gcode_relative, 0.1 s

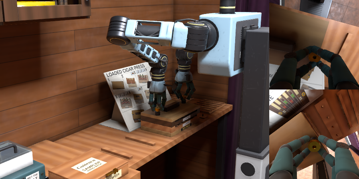R 333 -169 113, 0 0 -100, -54 -84 0, 19, tips 19 -18 131, 19 17 131, -19 18 131, -19 -18 131. L 335 66 110, 0 0 -100, -22 98 0, 0, tips 21 -1 126, 19 -8 131, -19 1 126, -19 7 131. Base. Camera -542 1418 617, 58 -78 -25, -80 -60 -1

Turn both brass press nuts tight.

T1 G91 G1 X0.0 Y0.0 Z0.0 A0.0 B0.0 C0.0 S18.9
T2 M100 (index) 0.0 1.1 -0.7
